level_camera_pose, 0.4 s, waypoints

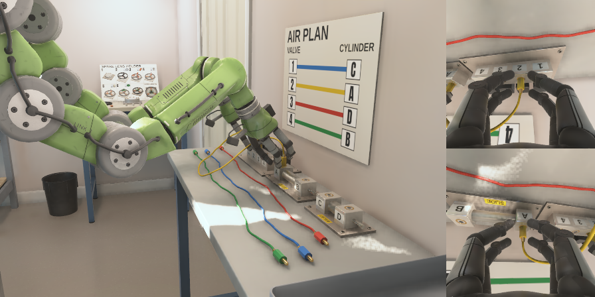R 141 255 910, 50 83 25, -46 1 89, 21, tips 18 -18 146, 18 19 146, -18 20 146, -18 -25 145. L 89 254 1086, 53 85 6, -10 0 99, 20, tips 18 18 147, 18 -18 146, -18 -23 145, -18 23 146. Base. Camera 321, 0 24 97, 100 1 0
R535564478550583525454501589021t500500500i500500500m500500500r500500500 L522564521553585506490500599020t500500500i500500500m500500500r500500500 B500500500

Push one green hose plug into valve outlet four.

R531562473550583524454502589021m500498501r500506502 L516562522552585506491499600020m500504501r500496501
